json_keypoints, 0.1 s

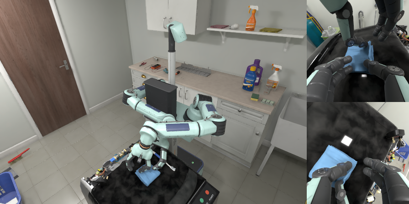R -611 -201 1034, -28 21 -94, -44 84 32, 31, tips 0 -28 177, 15 25 178, -15 26 178. L -525 -240 1009, -79 -16 -59, -15 99 -7, 30, tips 0 27 176, 15 -25 178, -15 -26 178. Camera -961 -733 1869, 59 60 -54, 69 -73 -6
{"right": {"points": [-577.8, -226.7, 1146.3, -600.0, -222.7, 1025.7, -622.2, -179.9, 1041.9], "thumb": [0.0, -27.6, 176.6], "index": [15.2, 25.3, 178.1], "middle": [-15.2, 26.3, 178.2]}, "left": {"points": [-430.9, -220.0, 1080.3, -529.1, -215.2, 1007.2, -521.5, -264.4, 1010.7], "thumb": [0.0, 27.0, 175.8], "index": [15.2, -25.2, 178.1], "middle": [-15.2, -25.5, 177.7]}}

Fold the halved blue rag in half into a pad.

{"right": {"points": [-578.0, -219.8, 1146.7, -601.5, -214.5, 1026.5, -620.6, -170.8, 1042.7], "thumb": [0.0, -28.0, 176.8], "index": [15.2, 26.0, 178.0], "middle": [-15.2, 26.1, 178.6]}, "left": {"points": [-431.0, -219.7, 1080.1, -529.1, -215.4, 1007.0, -521.6, -263.5, 1010.4], "thumb": [0.0, 26.0, 175.9], "index": [15.2, -23.2, 177.1], "middle": [-15.2, -25.4, 177.6]}}
